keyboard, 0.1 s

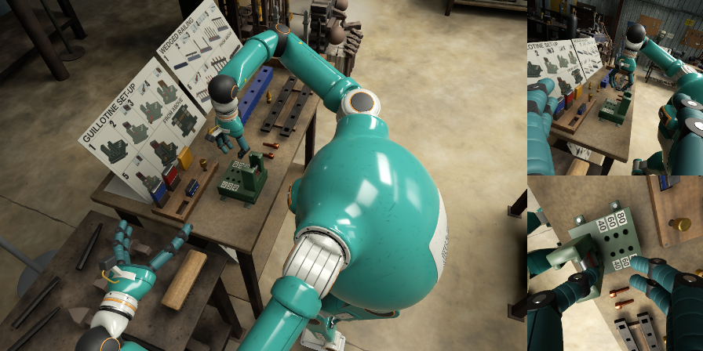R -146 810 732, -2 100 1, -78 -2 62, 33, tips 0 -26 145, 12 25 147, -12 24 146. L -269 641 371, 18 7 98, 97 -20 -17, 126, tips 0 75 145, 12 -74 147, -12 -74 147. Base. Camera 982, -5 79 62, 100 7 0

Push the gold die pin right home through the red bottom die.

R> a13 f2 w5 e4 x1
